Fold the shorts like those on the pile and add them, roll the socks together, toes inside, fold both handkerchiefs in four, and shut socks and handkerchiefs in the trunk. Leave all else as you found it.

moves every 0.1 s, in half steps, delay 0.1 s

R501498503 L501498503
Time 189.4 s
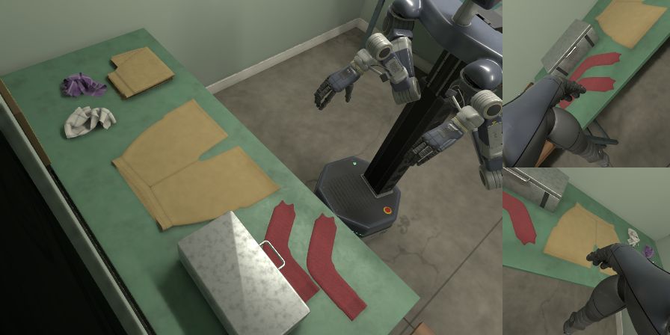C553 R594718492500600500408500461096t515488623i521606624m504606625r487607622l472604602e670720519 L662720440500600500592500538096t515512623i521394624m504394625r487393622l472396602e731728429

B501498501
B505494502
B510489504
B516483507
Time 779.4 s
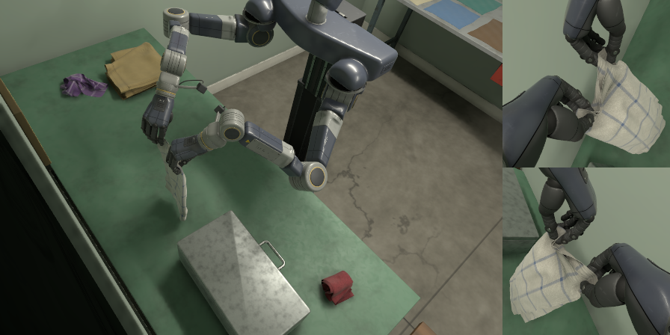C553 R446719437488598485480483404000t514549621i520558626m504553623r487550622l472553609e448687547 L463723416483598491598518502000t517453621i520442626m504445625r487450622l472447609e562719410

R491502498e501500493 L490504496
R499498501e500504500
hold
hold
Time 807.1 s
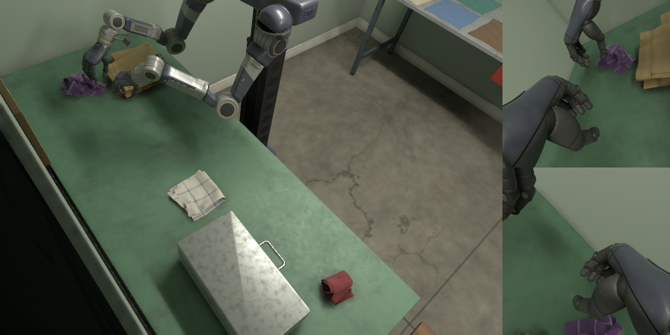C553 R359762557492599489443486419032t515523625i521570625m504570626r487571622l472573609e432757618 L394757531484599506592517466029t515475624i521431625m504431625r487430622l473428609e496747507

B499446500
B500450500
B500455500
B500461500
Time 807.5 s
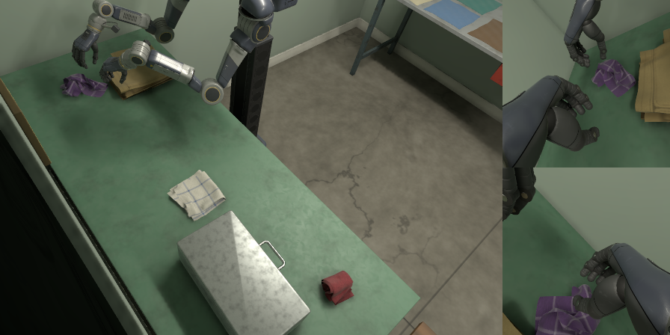C553 R345762575492599489443486419032t515523625i521570625m504570626r487571622l472573609e417757637 L379757549484599506592517466029t515475624i521431625m504431625r487430622l473428609e481747526

B500468500
B500474500
B500481500
B500488500
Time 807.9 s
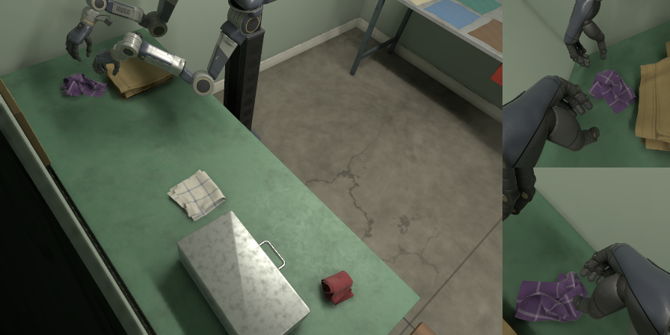C553 R336762585492599489443486419032t515523625i521570625m504570626r487571622l472573609e407757649 L371757559484599506592517466029t515475624i521431625m504431625r487430622l473428609e472747538

hold
hold
hold
B500495500
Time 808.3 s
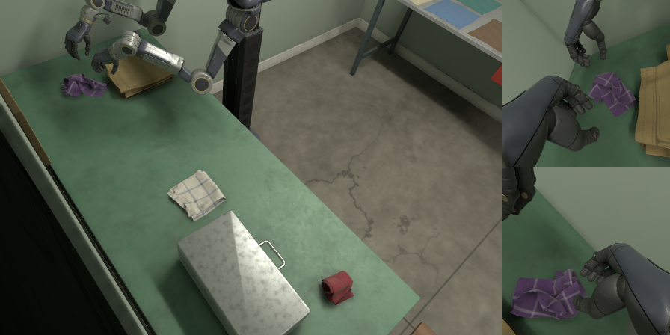C553 R335762586492599489443486419032t515523625i521570625m504570626r487571622l472573609e405757651 L370757561484599506592517466029t515475624i521431625m504431625r487430622l473428609e470747540

B500483500
B500469500
B501461500
B501462500
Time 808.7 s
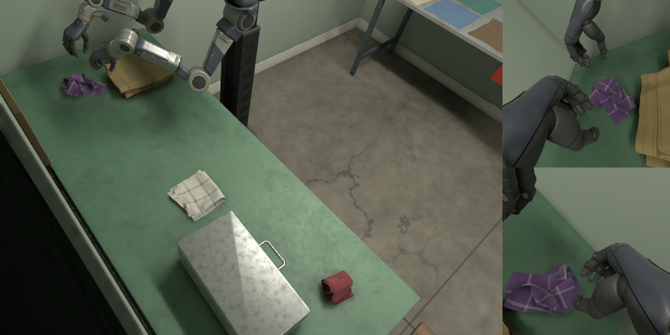C553 R330762593491599489443486419032t515523625i521570625m504570626r487571622l472573609e401757656 L365757567483598506592518466029t515475624i521431625m504431625r487430622l473428609e466747545

B500472500
B500488500
hold
hold
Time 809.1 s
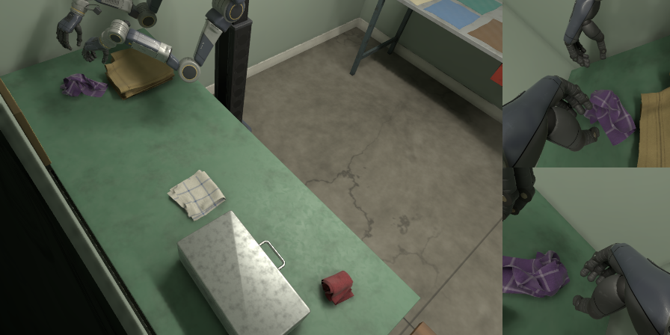C553 R322762602492599488443486419032t515523625i521570625m504570626r487571622l472573609e393757666 L357757576484599505592517466029t515475624i521431625m504431625r487430622l473428609e458747555

hold
hold
hold
hold
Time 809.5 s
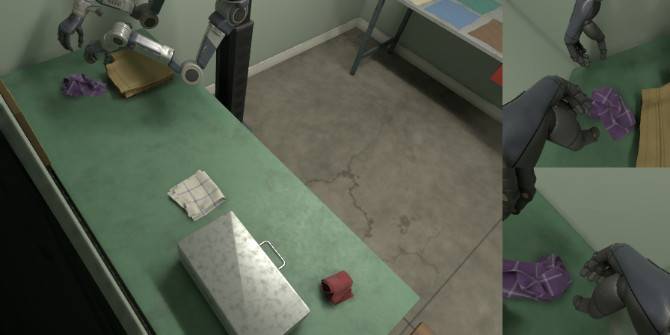C553 R323762600492599489443486419032t515523625i521570625m504570626r487571622l472573609e394757665 L358757574484598506592517466029t515475624i521431625m504431625r487430622l473428609e458747554

hold
hold
hold
R506498505 L490514498499496497500
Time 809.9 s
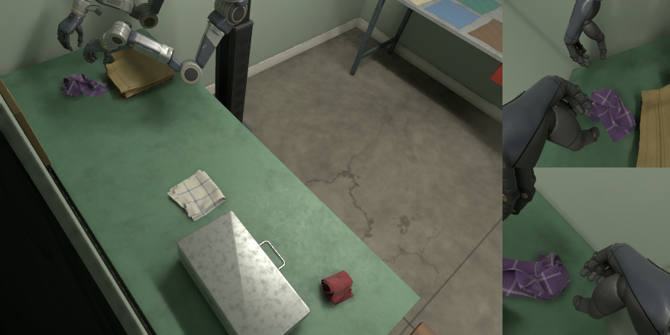C553 R323762601492599489443486419032t515523625i521570625m504570626r487571622l472573609e393757665 L358757575484599506592517466029t515475624i521431625m504431625r487430622l473428609e458747554

R510500511497502501500 L478530494498492495500
R512500512497504501500 L475536493499490493500
R513498510499504502500 L475536493499490493500
R513500510499504502500 L478538494498490495500
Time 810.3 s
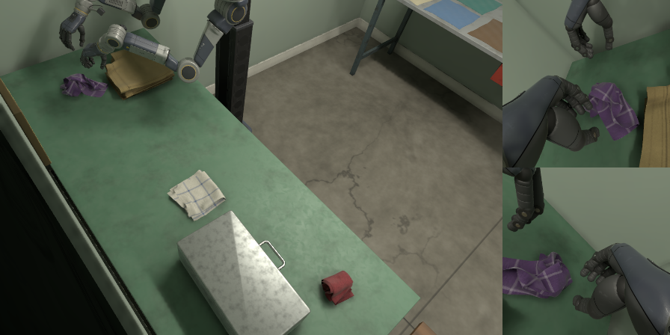C553 R325762602491599488441485420032t515523625i521570625m504570626r487571622l472573609e396758666 L353764573488599504595513471029t515475624i521431625m504431625r487430622l473428609e456745555

R513500510t500501500i500499500m500499500r500499500l500499500 L481538493498490495500
R513498510497502501500 L483538494498490495500
R513498510497502501500 L482538496496490494500
R512498512500504500500 L483540499497490492500
